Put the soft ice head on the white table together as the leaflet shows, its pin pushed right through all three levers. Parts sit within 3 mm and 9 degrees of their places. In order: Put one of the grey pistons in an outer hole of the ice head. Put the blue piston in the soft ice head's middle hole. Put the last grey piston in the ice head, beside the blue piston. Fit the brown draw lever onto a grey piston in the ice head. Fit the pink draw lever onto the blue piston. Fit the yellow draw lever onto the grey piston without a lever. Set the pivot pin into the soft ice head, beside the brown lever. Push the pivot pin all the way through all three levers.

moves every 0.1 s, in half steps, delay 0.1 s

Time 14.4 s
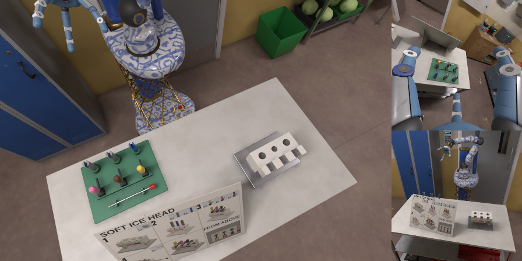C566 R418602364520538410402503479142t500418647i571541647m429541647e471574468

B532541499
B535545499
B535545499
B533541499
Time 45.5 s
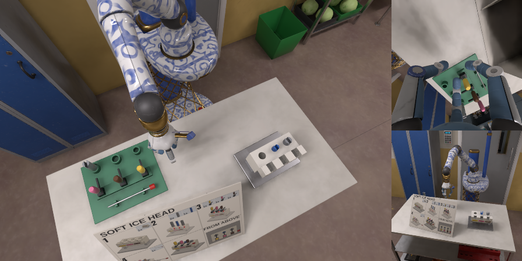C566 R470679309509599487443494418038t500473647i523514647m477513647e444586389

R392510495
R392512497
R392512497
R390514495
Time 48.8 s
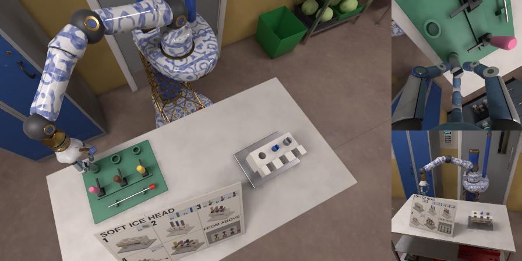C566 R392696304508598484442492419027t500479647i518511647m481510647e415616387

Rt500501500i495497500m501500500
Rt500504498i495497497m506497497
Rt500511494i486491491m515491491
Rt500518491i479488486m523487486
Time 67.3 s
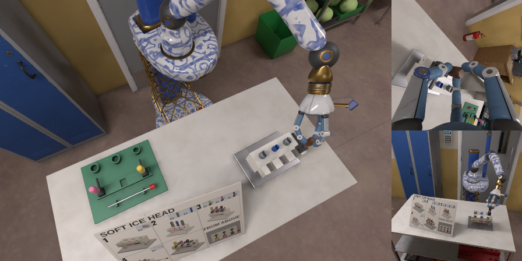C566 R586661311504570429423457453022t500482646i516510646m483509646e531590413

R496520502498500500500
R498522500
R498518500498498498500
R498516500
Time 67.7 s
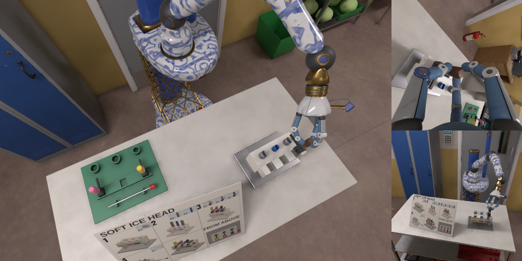C566 R585664311504570428423456453022t500482646i516510646m483509646e533591413

R500516500498500500500
R500520500
R500524500
R500526500
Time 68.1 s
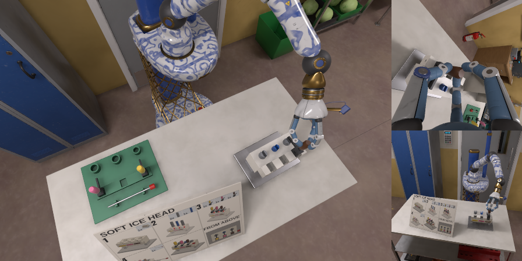C566 R585669311504569427423456454022t500482646i517510646m483509646e534593414

R500528502
R500524502i489494495m511491494
R500518500
hold
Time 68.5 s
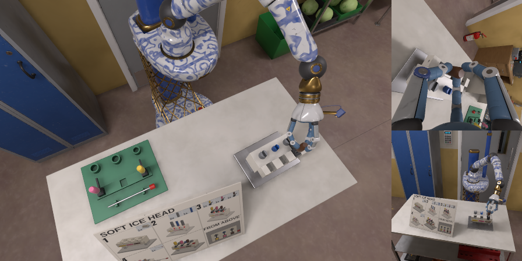C566 R585674311504569427423456454022t500482646i517510646m483509646e536595414

R500504502
Rt500512494i488492493m513490492
Rt500514493i486491492m515489491
Rt500511495i488493494m512491493
R500500500t500503499i496498499m504497499
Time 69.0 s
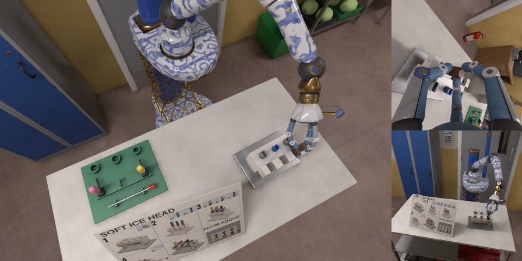C566 R585674311504568427423456454022t500482646i517510646m483509646e537596414

R500498500t500499500i501500500m499500500
Rt500498500i501501500m499500500
Rt500498500i502501500m498501500
Rt500498500i502501500
Rt500494500i505503500m495503500
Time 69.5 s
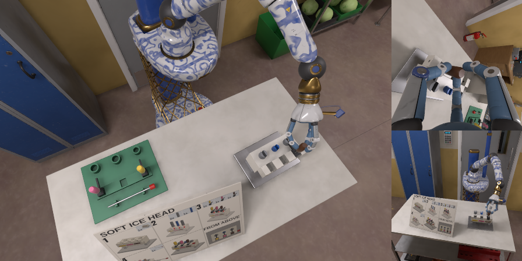C566 R585674311504569427423456454027t500479646i519511646m481511646e537595414

R500498500t500493500i505503500m494503500
Rt500494500i505502500m495503500
hold
R500498502
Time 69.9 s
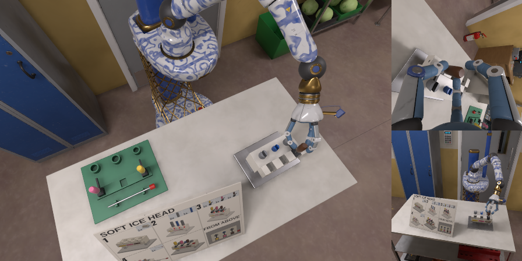C566 R585674311504569427423456454040t500472646i524514646m476514646e537595414

R500488506
R498474510
R495456518
R491446522
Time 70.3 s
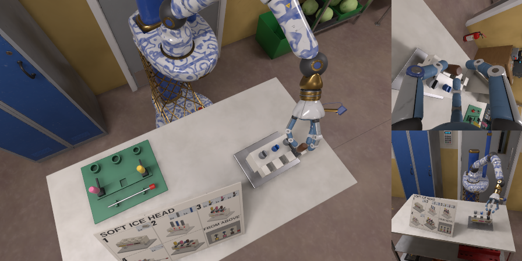C566 R585670313504569427423456454041t500472646i525514646m475514646e536594415

R477450517
R456466508
R430482495500498500500
R407492488500496502500
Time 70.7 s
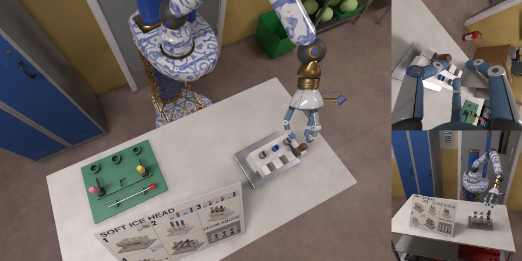C566 R578662316505569427423456454041t500471646i525514646m475514646e530586419

R393500482500496502500
R389506481498496502500
R387510481498496502500
R387512481500496502500
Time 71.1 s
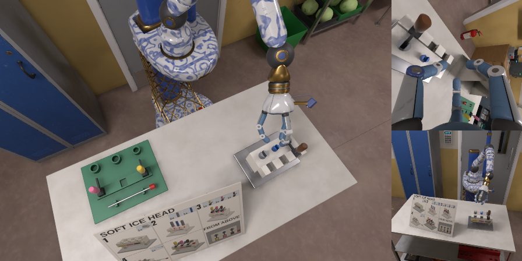C566 R556662312507568427425455451041t500471646i525514646m475514646e521578421

R385514481500496502500
R387516481500496502500
R389516481500496502500
R387518479498496502500e483496479
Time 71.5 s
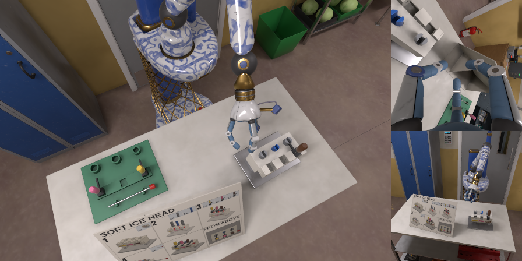C566 R532665308509567427427454449041t500471646i525514646m475514646e514575420

R387518481498496502500e489502474
R387518481500496502500e487504469
R387518481500496500500
R385520481500496500500
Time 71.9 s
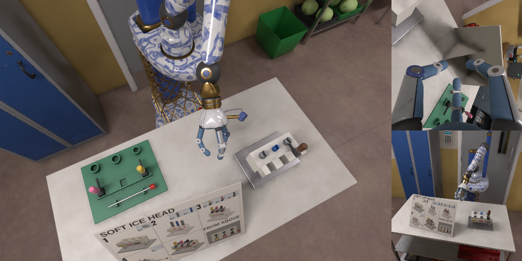C566 R508669304511567426429453447041t500471646i525514646m475514646e511575414

R387520481500496502500
R389520481498496502500e482518443
R389520481498496502500e483524439
R389520483500496502500e473528435
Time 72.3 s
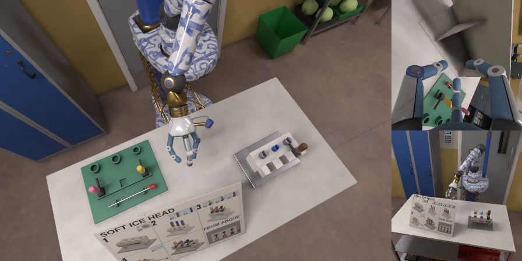C566 R484673300513566426431452446041t500471646i525514646m475514646e506577403

R385520483500496502500e465530431
R387520483498494502500e459534432
R389520481e451538432
R389520481500496500500e445540434
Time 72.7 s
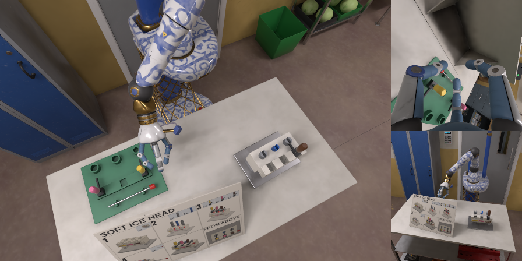C566 R461677297515565425434451444041t500471646i525514646m475514646e499584389

R389520483500496500500e439544436
R387520483498496502500e433546441
R389520481498496502500e428550447
R389520481498496502500e424552453
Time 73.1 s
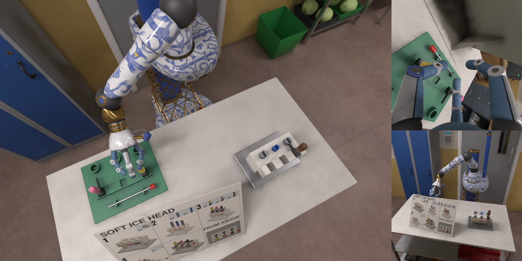C566 R437681293517565426436450442041t500471646i525514646m475514646e486593375

R389520481498496502500e418554459
R391518481498496500500e417556467
R397518480498496500500
R407516482498498502500
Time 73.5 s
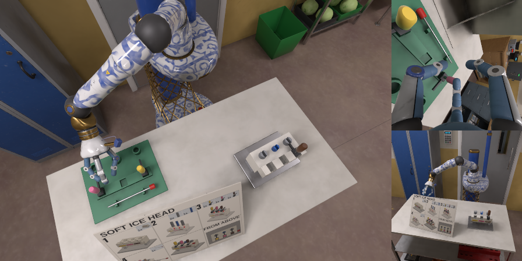C566 R413685288520564426438449440041t500471646i525514646m475514646e469604366

R433510487
R462506492
R484502495498500500500
R494500498
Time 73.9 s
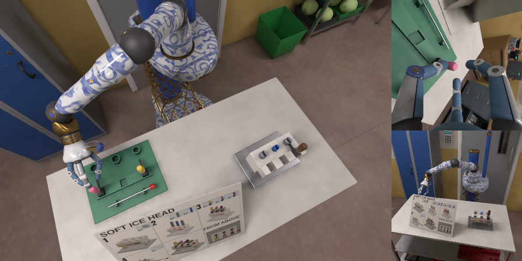C566 R401687286520564425439448440041t500471646i525514646m475514646e456613364

hold
hold
hold
hold
R500510494500502502500
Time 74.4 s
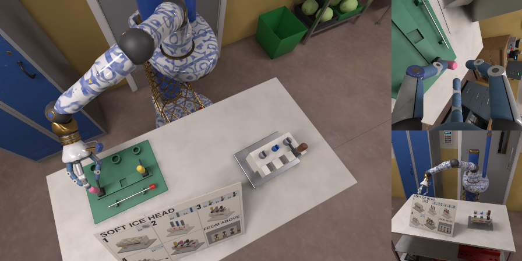C566 R400687286520563425439448440041t500471646i525514646m475514646e455613364

R499522488498504502500
R501532482496504500500
R503534482496504500500
R503532484
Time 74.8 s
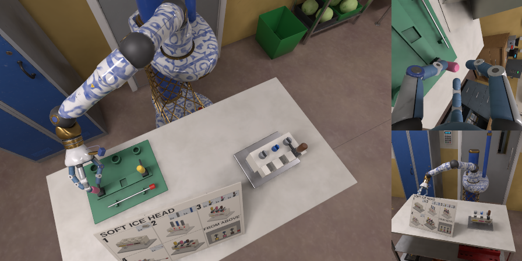C566 R400692283518562424438447442041t500471646i525514646m475514646e455616363

R503522486
R502512492
R502504498
hold
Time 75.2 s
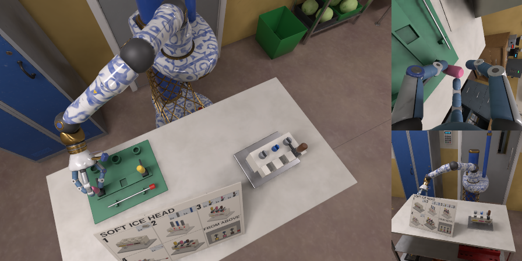C566 R401696281517562423438446443041t500471646i525514646m475514646e455619362

Rt500502500i498499500m502499500
Rt500504500i496498500m504498500
Rt500504500
Rt500504500i496498500m504498500
Rt500504500i496498500m504498500
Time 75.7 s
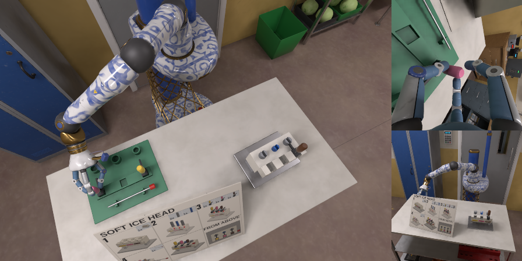C566 R401696281517562423438446443035t500475646i522513646m478513646e455619362

Rt500504500i496498500m504498500
Rt500504500i496498500m504498500
Rt500504500i496498500m504498500
Rt500499500i499499500m500499500
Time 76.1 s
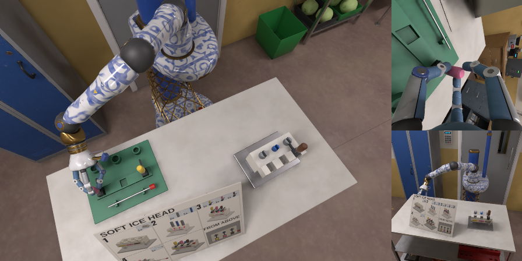C566 R401696281517562423438446443026t500479647i518510647m482511647e455619362

Rt500505498i493496497m507495497
Rt500511495i486492493m514491492
Rt500516493i482490489m519489489
hold
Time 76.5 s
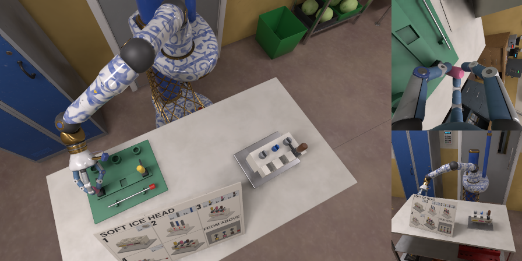C566 R401696281517562423438446443022t500481646i516509646m483509646e455619362

Rt500514493
Ri484491491
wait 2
R500488500
R502472500
